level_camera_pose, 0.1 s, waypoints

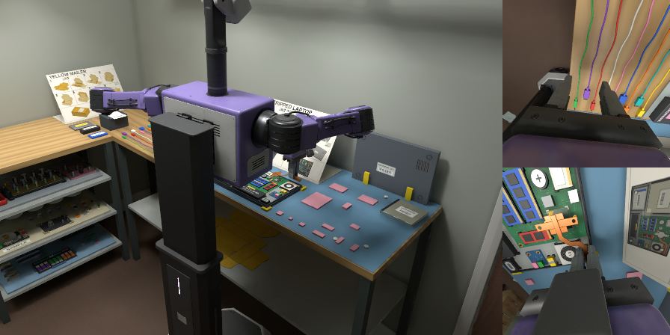R 183 782 1495, -2 100 1, 69 1 72, 10. L -383 758 1747, 0 100 0, 70 0 72, 52. Base. Camera 840, 0 45 89, 100 -1 0
R546696624498600501569501572010 L404690687500600500570500572052 B500500500

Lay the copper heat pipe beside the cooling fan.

R545699624500600501569500572000 L404690687500600499570501571052 B500500501
